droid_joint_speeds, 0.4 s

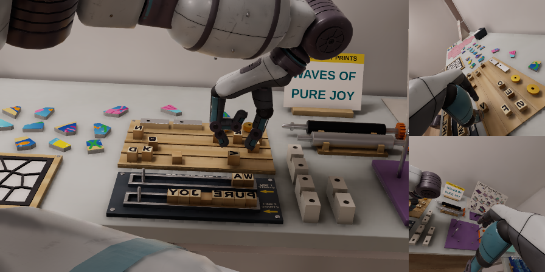R joints 129 63 -62 101 -105 90 -146, 774 -386 313, 0 0 -100, 100 0 0, 119, tips 21 -14 152, 30 130 154, 6 130 155. L joints 137 -1 -114 52 98 -112 153, 872 -18 61, -1 0 -100, 28 -96 0, 14, tips 21 -34 153, 23 -82 155, 9 -55 93. Torso joints 278. Camera 26 -273 502, 84 32 -45, 37 -93 5

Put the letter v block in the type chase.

[-0.01, 0.00, -0.01, 0.00, 0.00, -0.01, 0.00, 0.00, 0.000, 0.000, 0.000, 0.000, 0.000, 0.000, 0.000, 0.000, 0.000, -0.07, -0.02, 0.08, -0.08, -0.09, -0.03, -0.03, 0.88, 0.000, 0.000, 0.000, 0.000, 0.000, 0.000, 0.000, 0.000, 0.000, 0.006]
